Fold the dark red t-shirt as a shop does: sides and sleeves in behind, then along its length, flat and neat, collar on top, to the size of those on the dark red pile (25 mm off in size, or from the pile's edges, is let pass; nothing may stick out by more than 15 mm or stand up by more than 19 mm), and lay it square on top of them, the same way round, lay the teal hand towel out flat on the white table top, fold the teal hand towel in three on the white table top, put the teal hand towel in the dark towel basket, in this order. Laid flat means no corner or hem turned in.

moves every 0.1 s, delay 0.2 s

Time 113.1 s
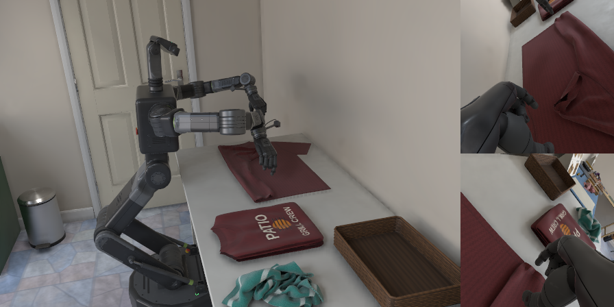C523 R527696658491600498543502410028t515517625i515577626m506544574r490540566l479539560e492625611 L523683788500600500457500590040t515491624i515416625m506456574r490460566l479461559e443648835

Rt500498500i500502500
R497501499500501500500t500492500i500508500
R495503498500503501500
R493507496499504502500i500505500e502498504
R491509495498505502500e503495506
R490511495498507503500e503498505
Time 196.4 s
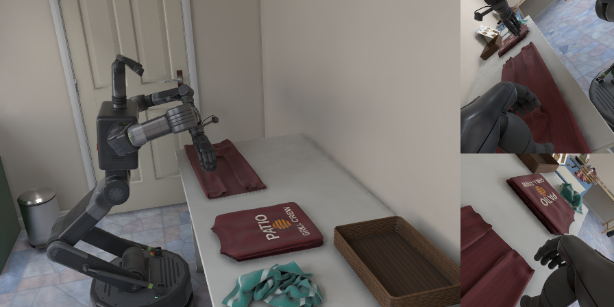C523 R464690670500600500550500414060t515510624i521584625m504584626r487585622l473587609e444617618 L434691798501599486471513595061t515492624i521416625m504415625r488415622l472413609e357664845

R502484507500487500500 L511486512494494500500
R502487507500489500500 L510490511495494500500
R501491505501492500500 L508493509497495500500
R500494503501494499500 L506495506498496500500
R499497501500496500500 L503497502
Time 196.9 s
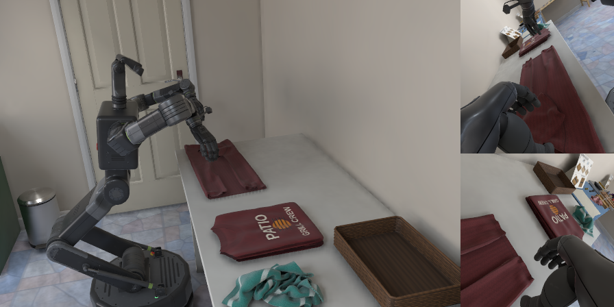C523 R465682674499600500568500426060t515510624i521584625m504584626r487585622l473587609e441613618 L439684804503597476461523589061t515492624i521416625m504415625r488415622l472413609e358664845

L501498500
R500499499500500500500 L500499499500500500500
hold
hold
hold
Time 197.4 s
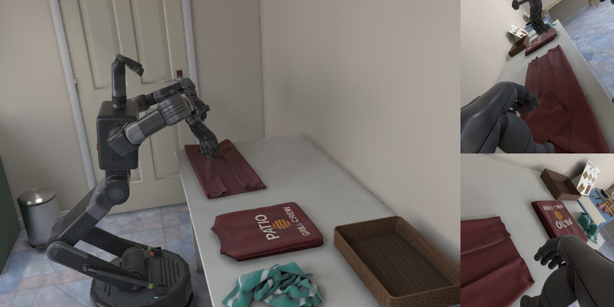C523 R465680675500600500572500431060t515510624i521584625m504584626r487585622l473587609e441613617 L441683806504597474457525587061t515492624i521416625m504415625r488415622l472413609e359665845

hold
R500500498 L499498498
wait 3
R499498499 L500497499
R498491499e503506496 L499491498500500499500e501501498
R498482499501500499500e505508494 L498483498e503500496
R499476498e504504494 L498475498e506497494
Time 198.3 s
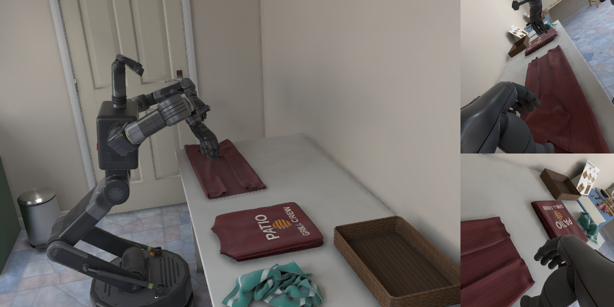C523 R465680675500600500572500430060t515510624i521584625m504584626r487585622l473587609e441613617 L441683806504597474457525587061t515492624i521416625m504415625r488415622l472413609e359665845

R499472498e503498496 L499471499e509495493
R499473499e502494499 L499473499e508492493
R500476499e501492500 L500476499e507490494
R500479499e501492500 L500478499e506489494
R500480499e501493500 L501479499e506490493
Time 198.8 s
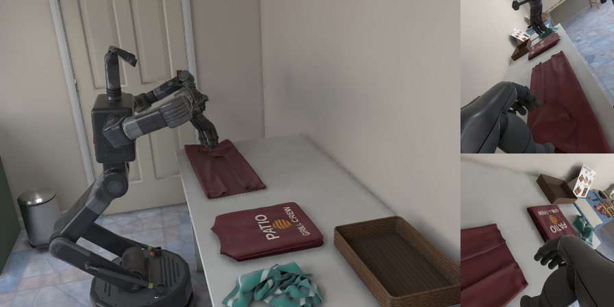C523 R464668675501600501572500430060t515510624i521584625m504584626r487585622l473587609e442613614 L440671806504596474458525587061t515492624i521416625m504415625r488415622l472413609e362663842

R500484499e502494501 L501483499e505490493
R501491499500500500500e502497501 L500490499e504496494
L500498499e503501496
hold
R499499499
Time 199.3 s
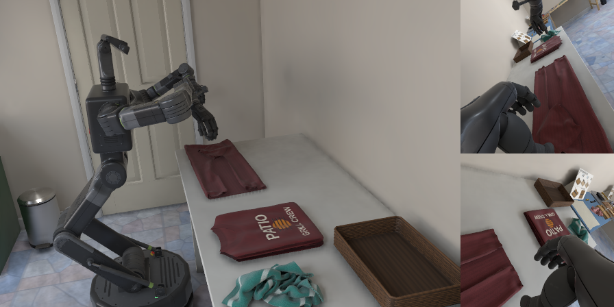C523 R465659675500600501572500430060t515510624i521584625m504584626r487585622l473587609e443610614 L441662806504597474457525587061t515492624i521416625m504415625r488415622l472413609e364658839

R499499499500500500500
hold
B500503499
B499509495
B497519490
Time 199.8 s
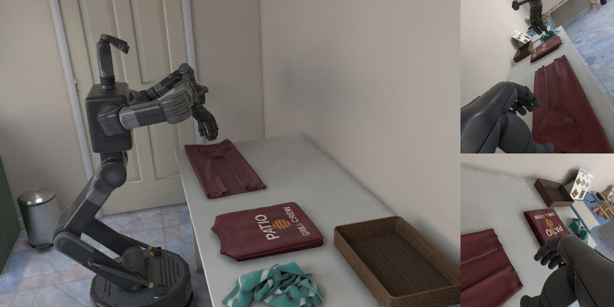C523 R465659675500600500572500430060t515510624i521584625m504584626r487585622l473587609e443610615 L441662806504597474458525587061t515492624i521416625m504415625r488415622l472413609e365659839

B496528485
B495537480
B494545476
B493552472
B493556469
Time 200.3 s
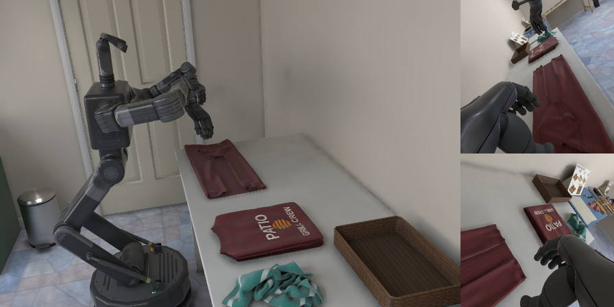C523 R459659682500600501568500427060t515510624i521584625m504584626r487585622l473587609e436610622 L442662814503597474462525589061t515492624i521416625m504415625r488415622l472413609e367659849

B493559468
B493561467
B493561467
B493561467
B494559468
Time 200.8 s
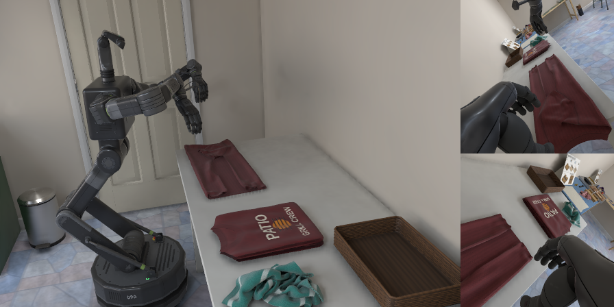C523 R447659701500600500559500419060t515510624i521584625m504584626r487585622l473587609e417610643 L445662834500597474473525593061t515492624i521416625m504415625r488415622l472413609e375659876

B494555470
B494550473
B494543477
B496535481
B497526486
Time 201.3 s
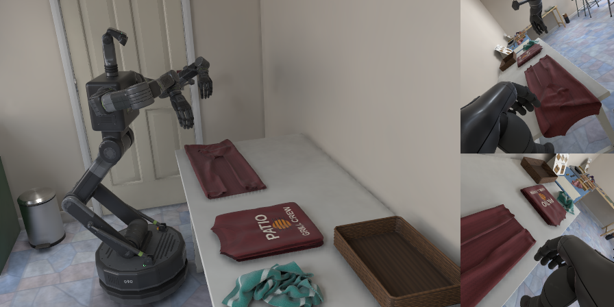C523 R437659722500600500549500413060t515510624i521584625m504584626r487585622l473587609e398610669 L451662854497596474484525595061t515492624i521416625m504415625r488415622l472413609e388659906

B498517490
B498508495
B500507497
B502516493
B503530486
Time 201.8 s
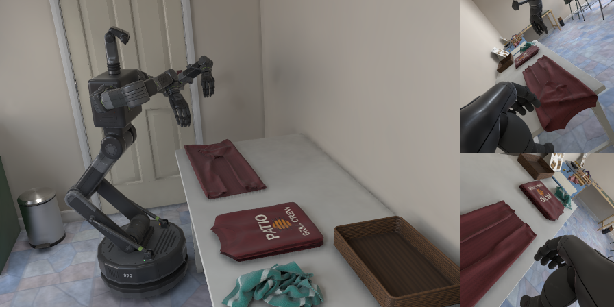C523 R435659727500600500546500411060t515509624i521584625m504584626r487585622l473587609e394610675 L453662858496597474487525596061t515492624i521416625m504415625r488415622l472413609e392659913

B504542481
L501502508499500501500 B505550478
B506554476
B506551477
B505544479
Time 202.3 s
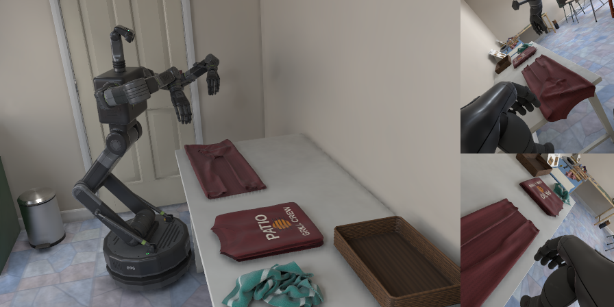C523 R436659741500600500541500409060t515509624i521584625m504584626r487585622l473587609e394610690 L462662871494596474493525597061t515492624i521416625m504415625r488415622l472413609e402659927

B504534484
B502522490
hold
hold
hold
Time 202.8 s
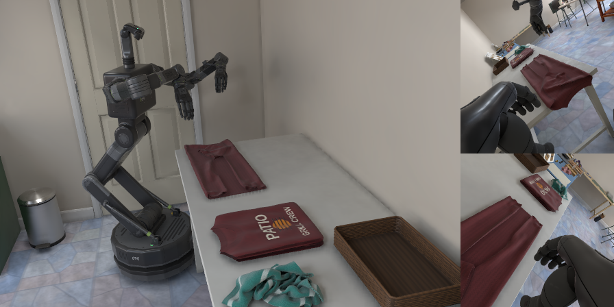C523 R438659754500600500535500406060t515509624i521584625m504584626r487585622l473587609e391610707 L472662882492596475499525597061t515492624i521416625m504415625r488415622l472413609e417659943

R499499499
hold
hold
hold
hold
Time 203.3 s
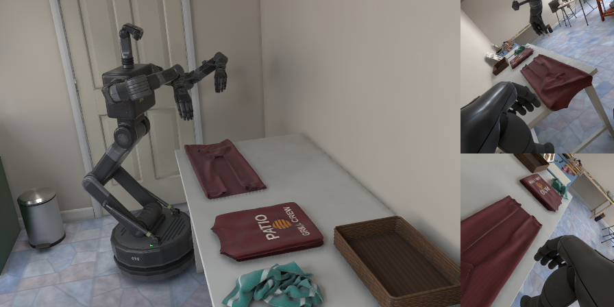C523 R437659753500600500535500406060t515509624i521584625m504584626r487585622l473587609e391610707 L471662881492596475499525597061t515492624i521416625m504415625r488415622l472413609e417659943

hold
hold
R499500501501500500500
R499503505503499501500
R498506510505499502500
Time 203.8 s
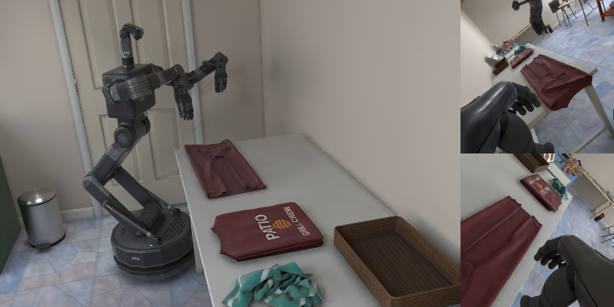C523 R437659753500600500535500406060t515509624i521584625m504584626r487585622l473587609e391610707 L471662881492596475499525597061t515492624i521416625m504415625r488415622l472413609e417659943

R496509515508499503500e503501502
R495512520510498504500e504500503
R494514526513498505500e505501503
R492516532516499506500e506503503
R489516537519500507500e506505503
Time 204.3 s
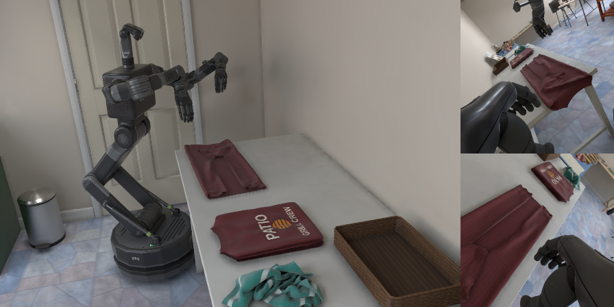C523 R436664761495599513537514408060t515509624i521584625m504584626r487585622l473587609e393611708 L471662881492596475499525597061t515492624i521416625m504415625r488415622l472413609e417659943

R485516543521500509500e508508504
R483513548524501510500e507508503
R480509552526503512500e508508505
R477505556528505515500e508508506
R476498560529508516500e510510506
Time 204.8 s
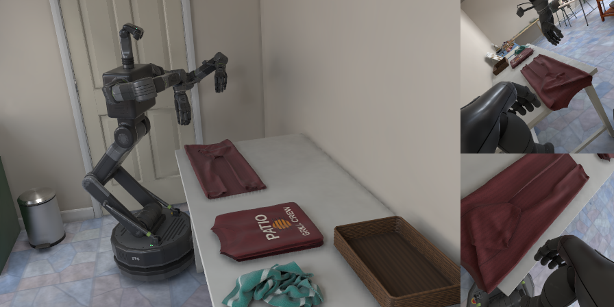C523 R427672788478583552529556422060t515509624i521584625m504584626r487585622l473587609e398614711 L471662881492596475499525597061t515492624i521416625m504415625r488415622l472413609e417659943

R476492562530511519500e511509508
R477485562530513521500e511510508
R481477561530516524500e511512508
R486470558530519526500e510515507
R493466555529522529500e511516509
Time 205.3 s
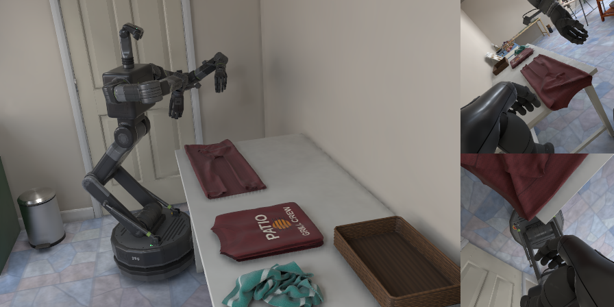C523 R414665822471535589488591460060t515509624i521584625m504584626r487585622l473587609e404619716 L471662881492596475499525597061t515492624i521416625m504415625r488415622l472413609e416658943

R501463550527524532500e511516510
R511463544525526535500e511517511
R520466538522528537500e511518512
R529472531519529539500e511518513
R537479524516530541500e510518512
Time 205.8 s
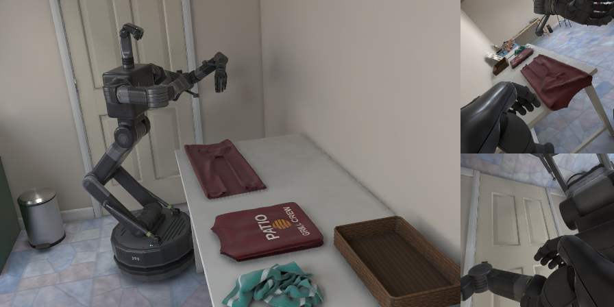C523 R416647846505488599436576512060t515509624i521584625m504584626r487585622l473587609e408625720 L471662881492596475499525597061t515492624i521416625m504415625r488415622l472413609e417658943

R542490517513531541500e509518512
R544501511510531541500e509516514
R544511506506531540500
R542521500502531539500
R537526495499530537500e508509514
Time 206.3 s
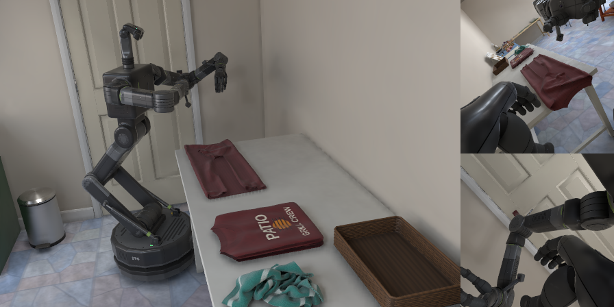C523 R439642856565496576425512565060t515509624i521584625m504584626r487585622l473587609e413633727 L471662881492596475499525597061t515492624i521416625m504415625r488415622l472413609e417659943

R531531491495529534500e509505516
R523534487491527532500e509501516
R514533484488524529500e509497516
R505530482486521527500e508495515
R497527480483518526500e508492515
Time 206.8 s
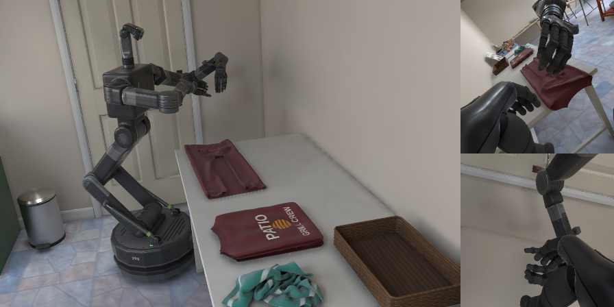C523 R457661851579554529475486596060t515509624i521584625m504584626r487585622l473587609e418636736 L471662881492596475499525597061t515492624i521416625m504415625r488415622l472413609e417659943

R490523479482515524500e508490516
R483519479482512523500e507489515
R479515479482509521500e506489515
R475510480482507520500e506490515
R473506480482505519500e506491515
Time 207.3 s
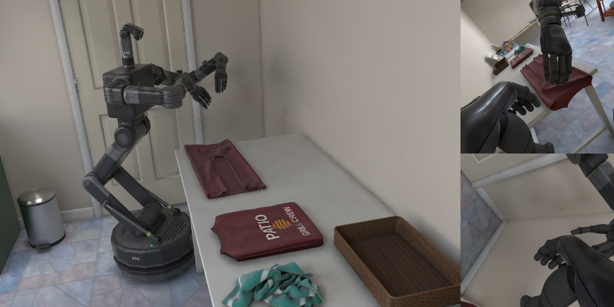C523 R453674840555583491500510599060t515509624i521584625m504584626r487585622l473587609e421632742 L471662881492596475499525597061t515492624i521416625m504415625r488415622l472413609e417659943

R472502481483503517500e505492513
R473499482484501516500e504492512
R474496484486500515500e503491510
R476494485487500513500e503493510
R479493487489499511500e503496510
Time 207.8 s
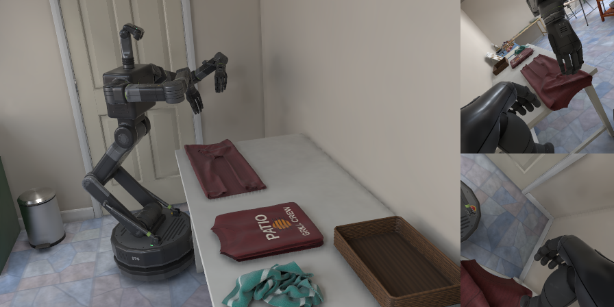C523 R438677829526588461497541591060t515509624i521584625m504584626r487585622l473587609e423628748 L471662881492596475499525597061t515492624i521416625m504415625r488415622l472413609e417659943

R482493489491499509500
R486493490492499508500
R489494492494499506500
R492496495496499504500
R495497497
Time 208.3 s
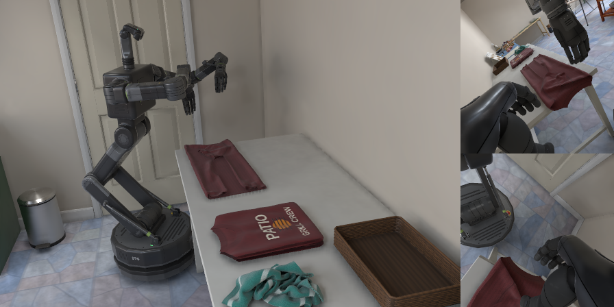C523 R429673822512583446487556582060t515509624i521584625m504584626r487585622l473587609e424625751 L471662881492596475499525597061t515492624i521416625m504415625r488415622l472413609e417659943

R497499499499500501500
R499499499
hold
R499499499
Rt500497500i500503500m500503500r500503500l500503500 L499500499t500502500i500496500m500497500r500497500l500497500
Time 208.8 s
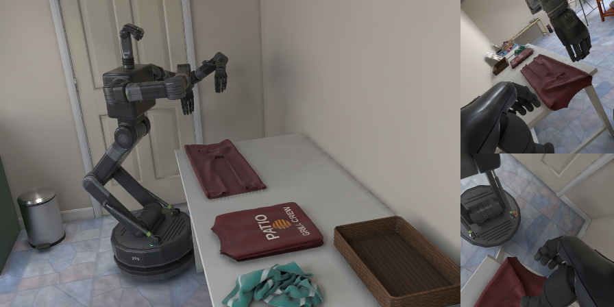C523 R427673821510582443485558580060t515509624i521584625m504584626r487585622l473587609e424624752 L471662881492596475499525597061t515492624i521416625m504415625r488415622l472413609e417659943

R498502501t500491500i500509500m500509500r500509500l500508498 L499503497499499500500t500508500i500491500m500492500r500491500l500495499
R497504504499500499500t500486500i500514500m500514500r500513500l500511496 L499507494497499499500t500509500i500490500m500491500r500491500l500495498
R496507507497500499500t500485500i500516500m500516500r500513500l500510496 L498513491495498498500l500494498
R495510509496500499500t500486499i500513499m500514500r500511500l500508496 L498518488493497498500
R494513510495500499500r500508500l500507496 L498522485491496498500r500499500
R494515510495500499500r500506500 L498524482490496498500
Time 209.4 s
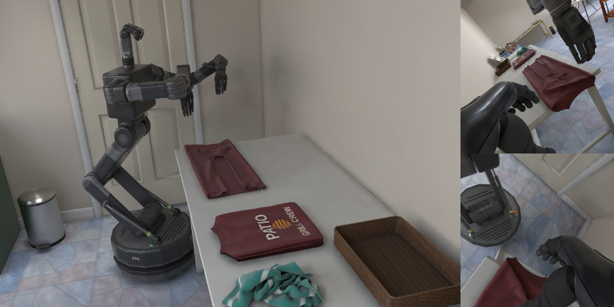C523 R426674822511581442486559579088t515496625i521599626m504598626r487597622l472598606e425624755 L471665879494595471497529596078t515500624i521406625m504407625r488406622l473409608e415661943

R494516509495500499500 L499525482491496498500
R495517508495500499500 L499525481491496498500
R495517507495500499500 L499525481490496497500
R495518506495500499500 L499525481490496497500
R496518505495500499500 L500525481490496498500
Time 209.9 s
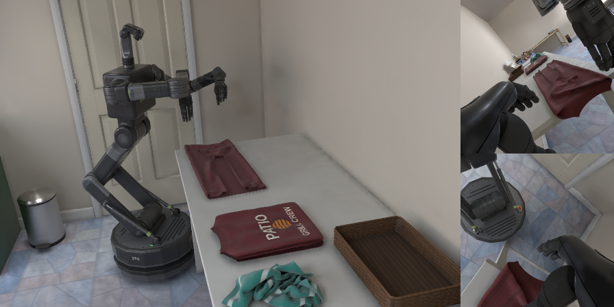C523 R424682827512575434487567573096t515488623i521606624m504606626r487607622l472605602e427627764 L471678870500590455492544589080t515501624i521406625m504406625r488405622l472405607e407673941

R496519504496500499500e500517515 L500524481490496498500
R497519503496500499500e499525513 L500524481491496497500
R496520501495500499500e498529512 L501525480491496497500
R497521500494499499500e498527513 L501525480490496498500
R498521500494499499500e496528513 L501524480489497498500
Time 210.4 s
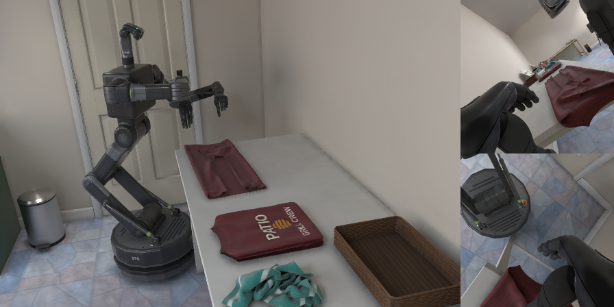C523 R422692830513568428488573567096t515488623i521606624m504606626r487607622l472605602e427634772 L472691860508580440489560579080t515501624i521406625m504406625r488405622l472405607e399686933

R498522499493500499500e495528513 L502524480488499498500
R498522497492500498500e494527512 L502523479488500498500
R498524495492500498500e493527511 L502524479488500498500
R499524495492500499500e491526510 L502523479488500498500
R499525493492500499500e490526509 L503523478488500498500
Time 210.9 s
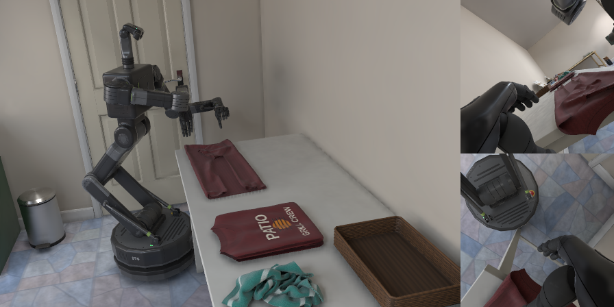C523 R421704829514558420490581557096t515488623i521606624m504606626r487607622l472605602e425649778 L474704849513566426488575565080t515501624i521406625m504406625r488405622l472405607e394699919

R499525492492500498500e490526507 L502523478488500498500
R499524492493499498500e490525505 L502521480489500498500
R500521492494499499500e490523504 L502517483491500498500
R500515494496500499500e491517503 L502512487494500499500
R500510495497500499500e494512502 L501508491496500499500
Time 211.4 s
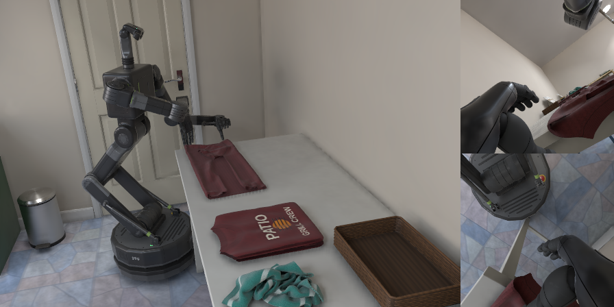C523 R421717826516545412492589545096t515488623i521606624m504606626r487607622l472605602e419663782 L476716838515547413492588546080t515501624i521406625m504406625r488405622l472405607e395705903

R499505497 L500504496
hold
L500498500500500500500
hold
L499499499
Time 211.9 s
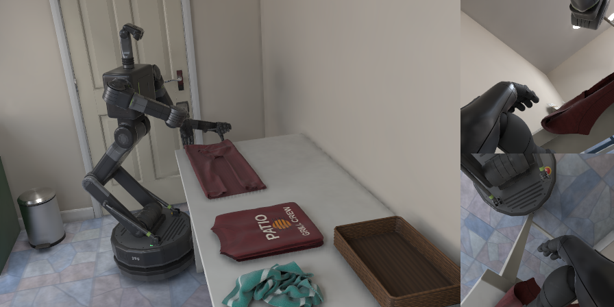C523 R421722824517541410493591540096t515488623i521606624m504606626r487607622l472605602e417668782 L476720834516541410493591540080t515501624i521406625m504406625r488405622l472405607e397706897

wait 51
R500499498 L500499498
R500498496e498504497 L500499495
R501498494e497506495 L501499493
R500499493e497505495 L501499493
R500499493e498503495 L500499494
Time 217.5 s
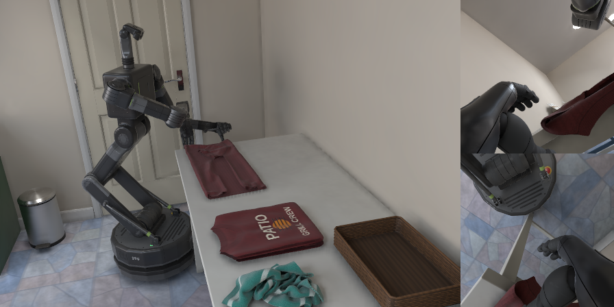C523 R421721823517541410493591540096t515488623i521606624m504606626r487607622l472605602e417669781 L477720833516540410493591540080t515501624i521406625m504406625r488405622l472405607e397706897

R500499493e499502495 L500499494
R501498494 L500499494
R501498494 L500499493
R500498493 L500499493
R500499493 L501499493
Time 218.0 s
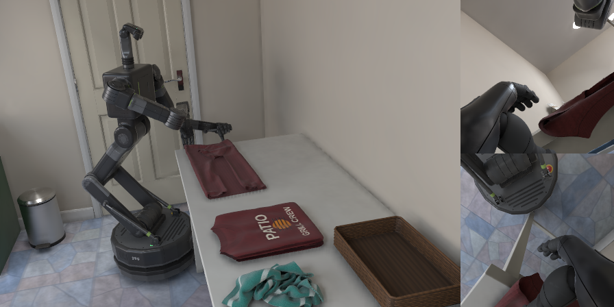C523 R422721820517541410493591540096t515488623i521606624m504606626r487607622l472605602e416670778 L477720829516541410493591540080t515501624i521406625m504406625r488405622l472405607e398706894

R500499494 L501499494
R501498494 L500499494
R501498493 L500499494
R500498493500501501500 L500499493
R500499494 L500499493
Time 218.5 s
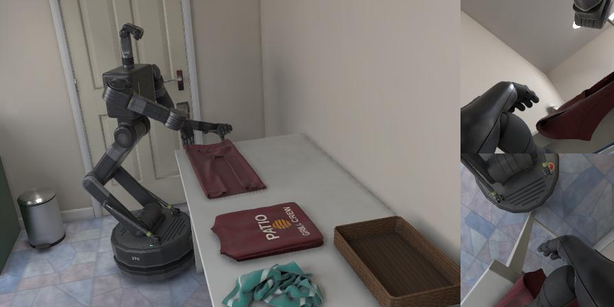C523 R423721817517541410493591540096t515488623i521606624m504606626r487607622l472605602e416670775 L478720827516541410493591540080t515501624i521406625m504406625r488405622l472405607e399706893

R500499494500500500500 L500499494
R500498493 L500499494
R500498493 L500499494
R501499494 L501499493
R501499494 L501499494
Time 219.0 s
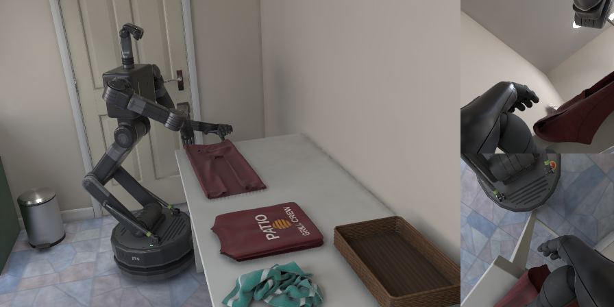C523 R423720813516541410493591540096t515488623i521606624m504606626r487607622l472605602e417670771 L478720823516541410493591540080t515501624i521406625m504406625r488405622l472405607e399706891

R500498494 L500499494
R500498493 L500499494
R500499493 L500499493
R500499495 L500499494
R499499497
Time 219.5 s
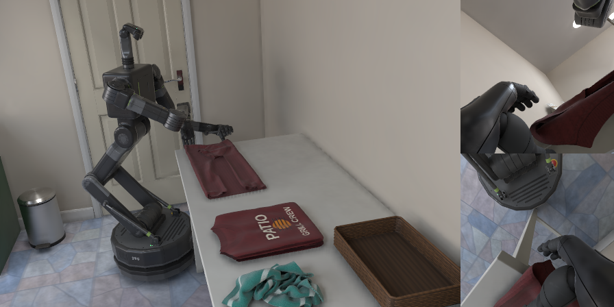C523 R424720810516541410493591540096t515488623i521606624m504606626r487607622l472605602e417669768 L479720820516541410493591540080t515501624i521406625m504406625r488405622l472405607e400706889

hold
hold
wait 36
Rt500507501i500495501m500497499r500497500l500498501 Lt500495500i500504500m500503500r500503500l500503501
Rt500510501i500492501m500495499r500495500l500496502 Lt500493500i500506500m500505500r500505500l500505502
Rt500509501i500492501m500496500l500497502 Lt500493500i500506500m500505500l500505502
